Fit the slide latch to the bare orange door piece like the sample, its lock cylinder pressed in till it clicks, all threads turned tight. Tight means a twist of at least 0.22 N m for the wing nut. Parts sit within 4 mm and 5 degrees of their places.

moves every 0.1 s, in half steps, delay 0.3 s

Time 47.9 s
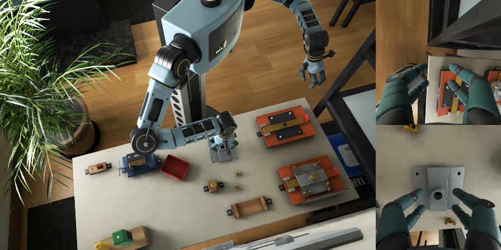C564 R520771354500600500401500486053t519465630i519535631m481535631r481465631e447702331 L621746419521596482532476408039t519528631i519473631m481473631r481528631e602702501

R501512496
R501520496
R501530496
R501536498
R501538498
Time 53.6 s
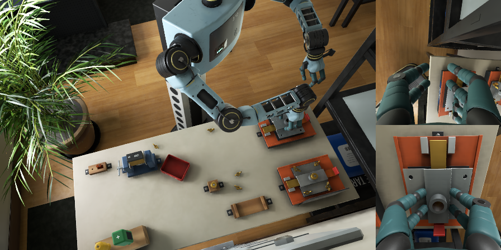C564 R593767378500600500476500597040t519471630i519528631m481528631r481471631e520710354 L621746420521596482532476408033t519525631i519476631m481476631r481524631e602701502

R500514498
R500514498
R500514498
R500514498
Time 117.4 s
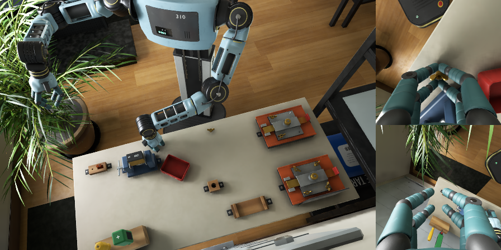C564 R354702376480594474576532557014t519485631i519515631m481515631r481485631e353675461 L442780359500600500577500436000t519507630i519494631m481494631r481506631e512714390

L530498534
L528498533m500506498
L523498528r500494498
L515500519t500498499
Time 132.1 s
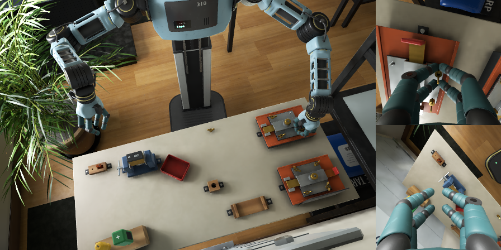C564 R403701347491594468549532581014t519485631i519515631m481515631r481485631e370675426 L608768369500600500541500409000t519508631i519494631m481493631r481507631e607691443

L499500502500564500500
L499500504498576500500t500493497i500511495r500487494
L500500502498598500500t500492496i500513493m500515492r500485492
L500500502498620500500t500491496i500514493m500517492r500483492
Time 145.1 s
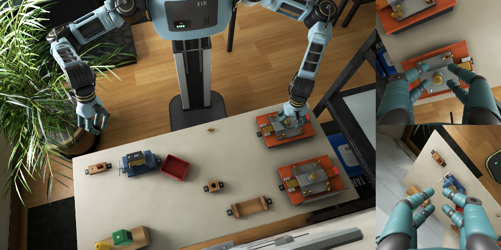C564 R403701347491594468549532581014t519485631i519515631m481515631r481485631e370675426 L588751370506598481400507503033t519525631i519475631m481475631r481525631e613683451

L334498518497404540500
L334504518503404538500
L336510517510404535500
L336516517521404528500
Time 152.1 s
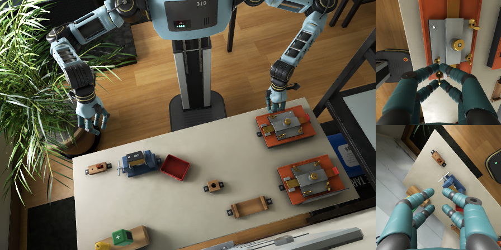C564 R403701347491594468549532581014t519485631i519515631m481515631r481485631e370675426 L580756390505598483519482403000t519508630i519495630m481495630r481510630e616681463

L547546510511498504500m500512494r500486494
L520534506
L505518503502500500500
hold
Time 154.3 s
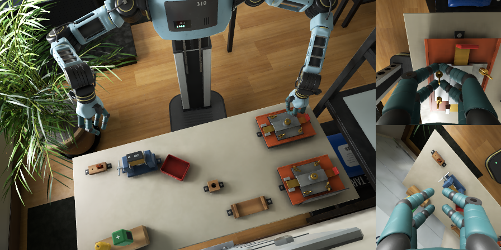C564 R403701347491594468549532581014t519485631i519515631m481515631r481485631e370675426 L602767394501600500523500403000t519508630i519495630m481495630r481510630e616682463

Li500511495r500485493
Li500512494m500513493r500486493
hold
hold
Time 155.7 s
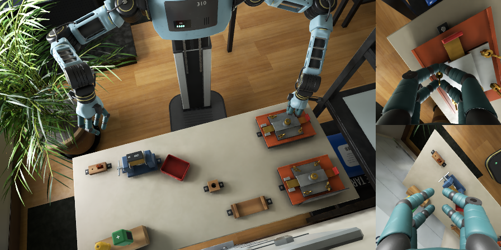C564 R403701347491594468549532581014t519485631i519515631m481515631r481485631e370675426 L602769393500600500469500405000t519506629i519497630m481495630r481510630e615683462

L496500501500654500500
L496500501500654500500
L497500503500652500500
L497500503500646500500
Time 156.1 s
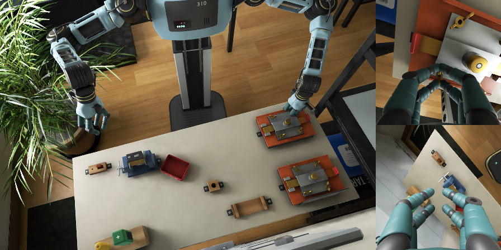C564 R403701347491594468549532581014t519485631i519515631m481515631r481485631e370675426 L602769393500600500410500456000t519506629i519497630m481495630r481510630e615683462

L499498504500608500500
L499494504500564500500
hold
hold
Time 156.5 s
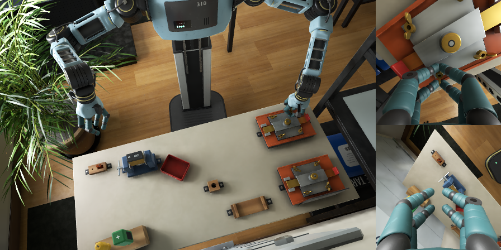C564 R403702347491594468549532581014t519485631i519515631m481515631r481485631e370675426 L601769392500600500406500535000t519506629i519497630m481495630r481510630e615683461

hold
hold
hold
L499498502
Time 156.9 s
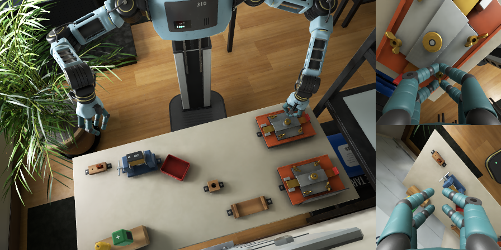C564 R403702347491594468549532581014t519485631i519515631m481515631r481485631e370675426 L601768392500600500420500559000t519506629i519497630m481495630r481510630e615683462

hold
hold
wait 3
Lt499495497
Lt499496497i500511494
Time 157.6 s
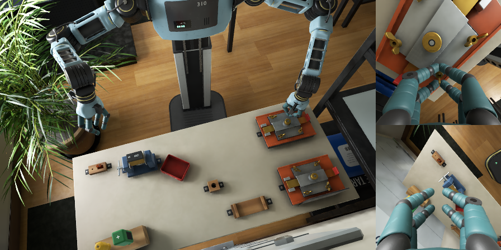C564 R403701347491594468549532581014t519485631i519515631m481515631r481485631e370675426 L601769392500600500420500560000t519506629i519497630m481495630r481510630e615683461

Li500510494r500486494
Lt500501499i500503496m500507496r500491496
Lt500508501i500492500m500497499r500500499
Lt500512503i500485502m500490501r500505501
Lt500512503i500485503m500490501r500506501
Lt500506502i500490502
L500494500t500501501i500496501
L504472501500498500500t500498500i500500501m500499500r500501500
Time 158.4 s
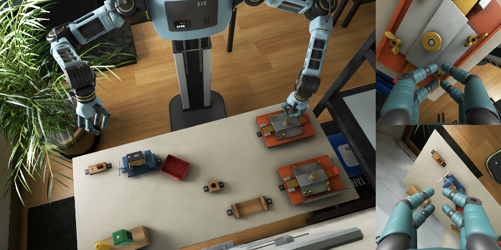C564 R403701347491594468549532581014t519485631i519515631m481515631r481485631e370675426 L601768392500600500420500559006t519513629i519491629m481492630r481511630e615683461

L509448502500494500500i500501500
L516444498500484500500
L519458494500474500500t500499500i500502499
L519484492500474500500
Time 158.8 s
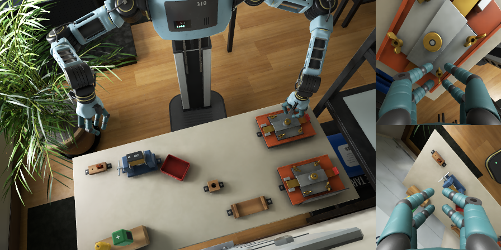C564 R403702347491594468549532581014t519485631i519515631m481515631r481485631e370675426 L601766392500600500419500559020t519518631i519482632m481484631r481515631e615683461

L515504493500480500500t500499500
L507512496i500501500
Lt500499500i500501500
hold
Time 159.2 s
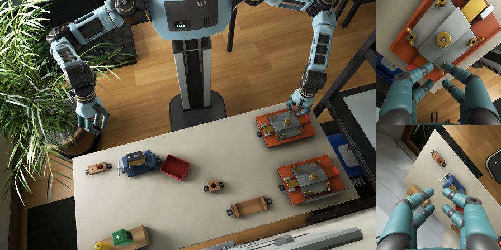C564 R403701347491594468549532581014t519485631i519515631m481515631r481485631e370675426 L604760391500600500414500551017t519517631i519483631m481485631r481515631e616680462

hold
hold
hold
Lt500499500m500500501
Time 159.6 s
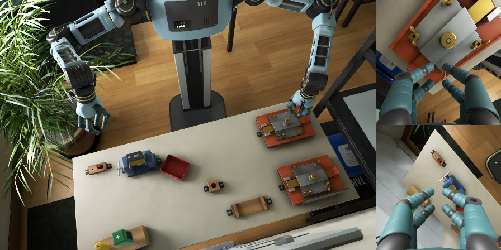C564 R403701347491594468549532581014t519485631i519515631m481515631r481485631e370675426 L605762391500600500412500547015t519516631i519484631m481485631r481515631e616681462

Lt500493501i500501503m500504501r500499503
Lt500474499i500500506m500500506r500500506
Lt499458491i500504507m500504507r500496507
Lt499457485i500505506m500504507r500495506
Lt500469485i500506503
Lt500480487i500510500m500504501r500496501
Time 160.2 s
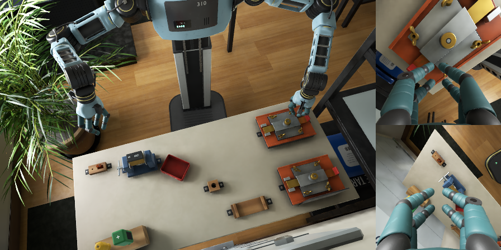C564 R403701347491594468549532581014t519485631i519515631m481515631r481485631e370675426 L605762391500600500412500547000t519501632i519484635m481485634r481516635e616681462

Lt500487490i500513500m500504499r500497500
Lt498495495i500515497m500502497r500496497
Lt491504499i500516489m500500489r500498489
Lt487513502i500517475m500500476r500502475
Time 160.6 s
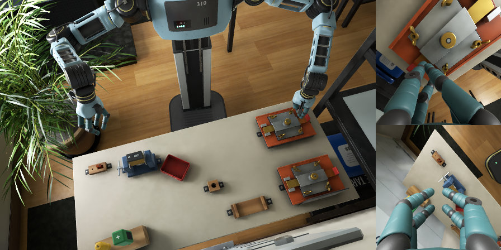C564 R403701347491594468549532581014t519485631i519515631m481515631r481485631e370675426 L605762391500600500412500547000t519481629i519470641m481490639r481511639e616681462

Lt487515502i500511467m500497470r500504470
Lt491510500i500507473m500495477r500505477
Lt495509500i500501486
Lt497505500i500498496m500496496r500503496
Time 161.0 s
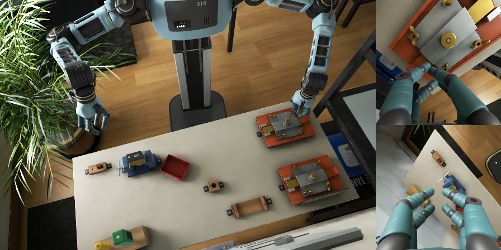C564 R403701347491594468549532581014t519485631i519515631m481515631r481485631e370675426 L605762391500600500412500547000t509490631i519481630m481493626r481508626e616681462

Lt498503501i500500497m500498497r500502497
L500502502i500501497m500499497r500501497
L500516502i500502496
L500530502
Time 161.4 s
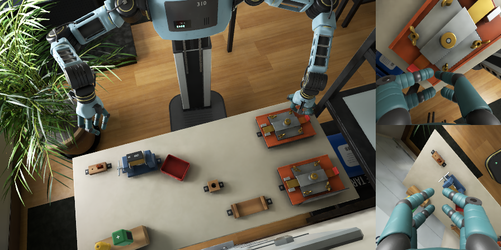C564 R403701347491594468549532581014t519485631i519515631m481515631r481485631e370675426 L605762391500600500412500547000t502501631i519485610m481488608r481512608e616681462

L499536502
L494534499t499499500i500501499
L477522491
L458512489
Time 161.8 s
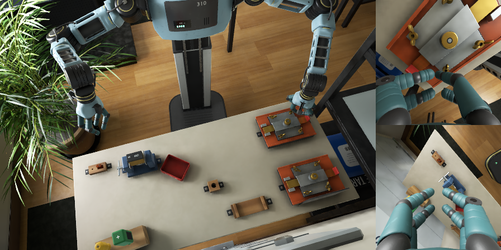C564 R403701347491594468549532581014t519485631i519515631m481515631r481485631e370675426 L605765391500600500411500547000t502501632i519487606m481487605r481513605e615682461

L449504510
L455500537
L485500559
L516500562t500504502
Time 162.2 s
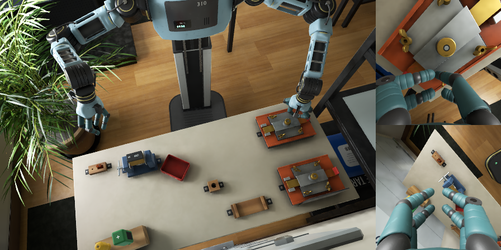C564 R403701347491594468549532581014t519485631i519515631m481515631r481485631e370675426 L602768389500600500411500547000t501498632i519487605m481487605r481513605e614685460

L548500540
L563500506t499504501
L552500467
L524500443t499498499
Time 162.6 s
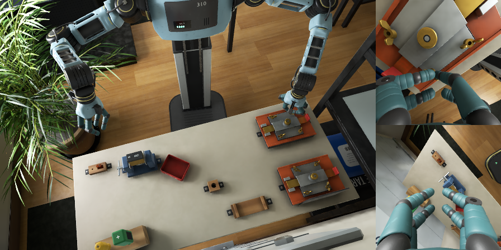C564 R403702347491594468550532581014t519485631i519515631m481515631r481485631e370675426 L599769396500600500412500547000t502500633i519487605m481487605r481513605e616681463

L483500444
L452500462
L437500496t500495498
L446500531
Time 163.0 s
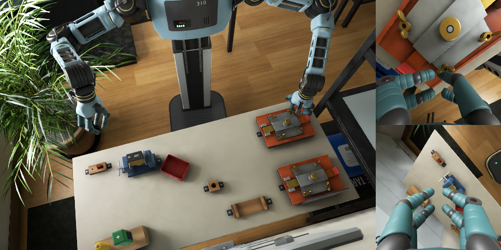C564 R403701348491594468549532581014t519485631i519515631m481515631r481485631e370675426 L606769393500600501412500547002t501505634i519487605m481487605r481513605e616682463

L477498559
L515498564t499503501
L547498543
L563500508t498505501
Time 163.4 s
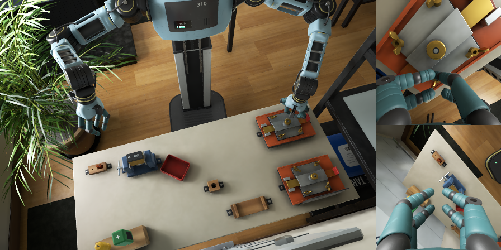C564 R403702347491594468549532581014t519485631i519515631m481515631r481485631e370675426 L598769391500600500412500547000t501495631i519487605m481487605r481513605e614685460

L552502467
L523502441t499499499
L483502442
L452500460t499496498
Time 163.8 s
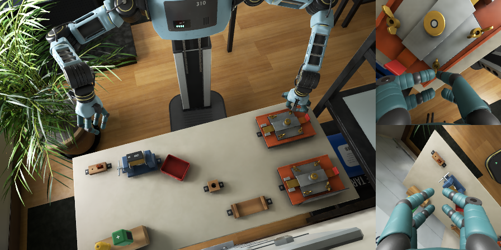C564 R403701348491594468549532581014t519485631i519515631m481515631r481485631e370675426 L604769397500600500412500547000t501503633i519487605m481487605r481513605e616680465

L438500498t499496498
L446500533
L479498560
L514498562
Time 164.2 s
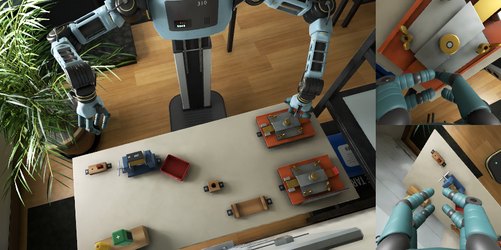C564 R404701347491594468549532581014t519485631i519515631m481515631r481485631e370675426 L602769389500600500412500547000t501498632i519487605m481487605r481513605e614685460

L546498541t499504501
L563500508t499503501
L552500467t499501500
L526500443
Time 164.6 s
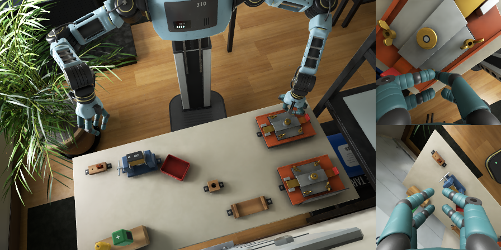C564 R403702347491594468550532581014t519485631i519515631m481515631r481485631e370675427 L599769396500600500412500547000t501499632i519487605m481487605r481513605e616682463

L483500442t499497499
L452500462
L438502498t499496499
L446502533t499500500
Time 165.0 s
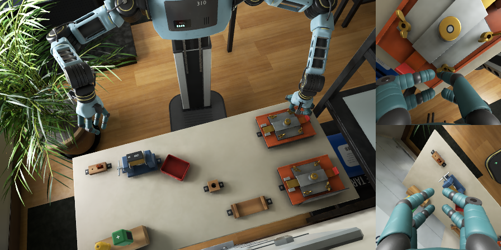C564 R403701347491594468549532581014t519485631i519515631m481515631r481485631e370675426 L606769393500600501412500547000t501504633i519487605m481487605r481513605e615682463

L479500558t499501500
L515498564t499501500
L547498543
L562500510t498503500
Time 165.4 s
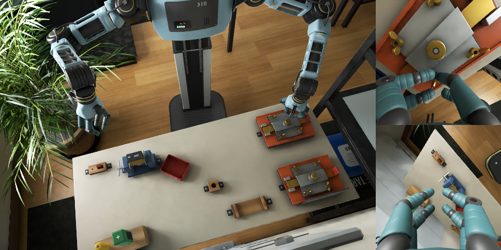C564 R403702347491594468549532581014t519485631i519515631m481515631r481485631e370675426 L598769391500600500412500547000t501495631i519487605m481487605r481513605e614686460

L547500473t498503500
L524498451t499502500
L502488456t499500499
L496476472
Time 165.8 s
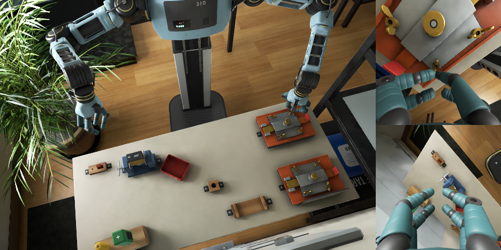C564 R403701348491594468550532581014t519485631i519515631m481515631r481485631e370675426 L603769397500600500412500547000t501501633i519487605m481487605r481513605e616680464

L494462485t499497498
L494458493t499497498
L496466499t499498499
Lt500499500
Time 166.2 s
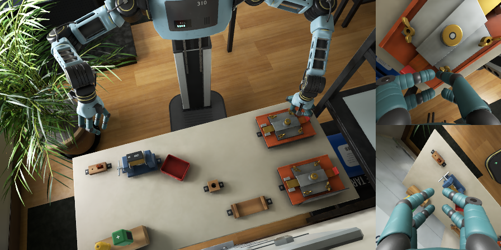C564 R404701347491594468549532581014t519485631i519515631m481515631r481485631e370675426 L606767392500600501412500547000t501501633i519487605m481487605r481513605e615684462

hold
hold
hold
hold
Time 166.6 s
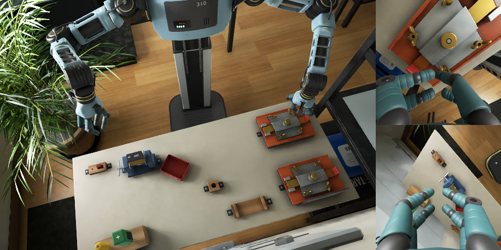C564 R403701347491594468549532581014t519485631i519515631m481515631r481485631e370675426 L605763391500600500412500547000t501499632i519487605m481487605r481513605e616681462

L487482489
L473468473
L445468439
L422478409
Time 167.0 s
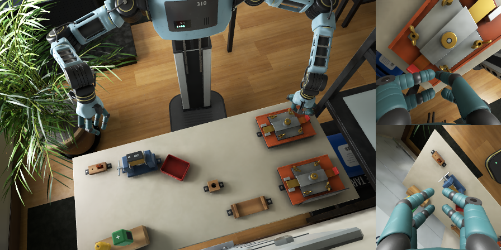C564 R403701347491594468549532581014t519485631i519515631m481515631r481485631e370675426 L605763391500600500412500547000t501500632i519487605m481487605r481513605e616681462

L407492390
L407502390
L427514416
L451522448
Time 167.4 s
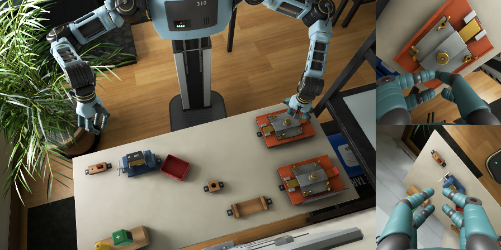C564 R403701347491594468549532581014t519485631i519515631m481515631r481485631e370675426 L597759381500600500411500547000t501500632i519487605m481487605r481513605e614686456

L474520477
hold
L498506500
hold
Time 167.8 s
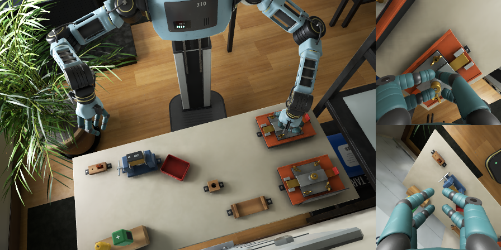C564 R403702347491594468549532581014t519485631i519515631m481515631r481485631e370675426 L586761368500600501411500546000t501500632i519487605m481487605r481513605e605696442

hold
hold
L500516502
L501532504
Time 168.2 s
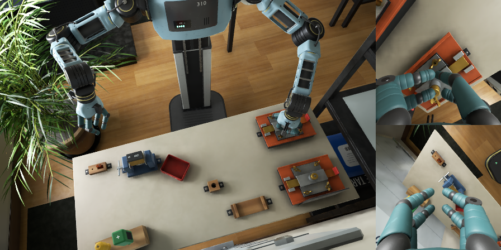C564 R403701347491594468549532581014t519485631i519515631m481515631r481485631e370675426 L585762367500600500412500547000t501500632i519487605m481487605r481513605e604697441

L501540504
L504536501
L522524497
L539512489
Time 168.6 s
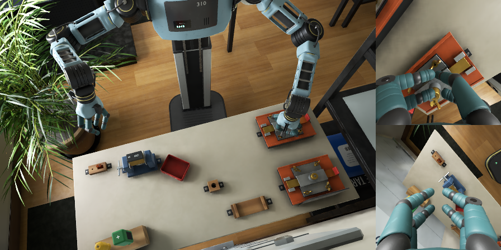C564 R403701347491594468549532581014t519485631i519515631m481515631r481485631e370675426 L585764367500600500412500547000t501500632i519487605m481487605r481513605e604697441

L536504467
L517500449
L482500449
L452500462t500496498
